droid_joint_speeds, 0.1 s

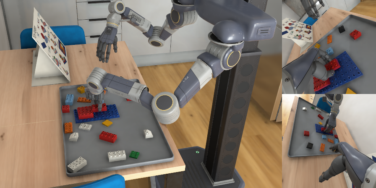R joints 72 51 -53 104 78 -100 -38, 422 -291 140, 0 0 -100, 58 82 0, 96, tips 15 -12 123, 21 106 124, 4 106 125, -13 107 122, -28 104 102. L joints 19 63 -74 66 88 -68 -52, 525 -15 35, 0 0 -100, -2 100 0, 26, tips 15 -26 124, 24 -67 125, 6 -67 125, -10 -43 55, -22 -42 51. Torso joints 499. Base. Camera 663 1242 907, -21 -81 -54, -97 24 2

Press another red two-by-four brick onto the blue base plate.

[0.00, 0.00, 0.00, 0.00, 0.00, 0.00, 0.00, 0.00, 0.000, 0.000, 0.000, 0.000, 0.000, 0.000, 0.000, 0.000, 0.000, 0.000, 0.000, 0.000, 0.000, 0.000, 0.000, 0.00, -0.02, -0.01, 0.00, -0.02, 0.02, 0.00, 0.89, 0.000, 0.000, 0.000, 0.000, 0.000, 0.000, 0.000, 0.000, 0.000, 0.000, 0.000, 0.000, 0.000, 0.000, 0.000, 0.000, 0.000, 0.000, 0.00]
